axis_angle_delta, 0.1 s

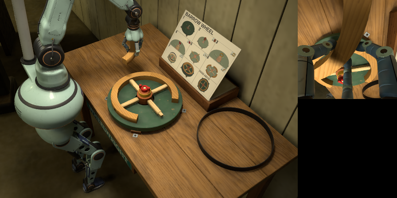R 402 -47 194, 0 1 -100, 73 -68 0, 36, tips 0 -31 147, 20 12 145, -20 12 145. Base. Camera -242 -1194 1207, 37 58 -73, 84 -54 0

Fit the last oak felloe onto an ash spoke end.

position: -1.2 -5.0 1.0; rotation: 0.00 0.00 -1.00 6.0; gripper: 2.1; thumb: 0.0 1.5 -0.5; index: -0.1 -1.0 -0.2; middle: 0.1 -0.9 -0.2
base: 0.0 0.0 0.0
